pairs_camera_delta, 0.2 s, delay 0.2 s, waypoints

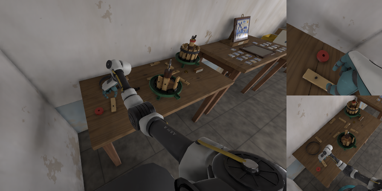R -216 5 729, -3 69 73, -97 16 -18, 22, tips 15 21 124, 15 73 125, 6 44 74, -10 41 66, -22 39 60. Base. Head -26 43. Camera 632, 3 -69 -72

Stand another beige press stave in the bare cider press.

position x=+2 y=+10 z=-2 rotation rx=-0.2 ry=+0.2 rz=+0.7 grip=+5 thumb thumb_x=+1 thumb_y=-4 thumb_z=+0 index index_x=+0 index_y=+3 index_z=+0 middle middle_x=+0 middle_y=+0 middle_z=+0 ring ring_x=+0 ring_y=+0 ring_z=-1 little little_x=+1 little_y=+0 little_z=-1 | base forward=+0 left=+0 turn_left=+0.0 | head pan=+0.1 tilt=+0.0
